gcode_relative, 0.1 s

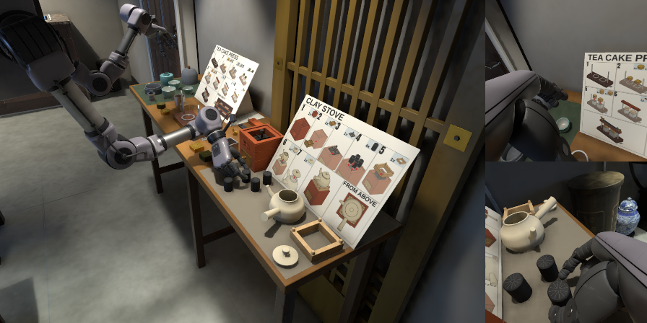R 479 -472 38, 48 -49 -73, -79 -60 -12, 22, tips 15 20 124, 23 72 126, 5 43 74, -11 40 66, -27 38 59. L 645 209 295, 30 -24 -92, -82 -56 -12, 96, tips 15 12 123, 26 -105 124, 5 -106 125, -16 -106 122, -40 -102 103. Base. Camera -120 -1111 646, 57 62 -54, 73 -68 0

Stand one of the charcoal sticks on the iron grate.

T1 G91 G1 X0.0 Y0.0 Z0.0 A0.0 B0.0 C0.0 S16.5
T1 M100 (thumb) 0.0 1.7 0.0
T1 M100 (index) -0.3 -2.6 0.0
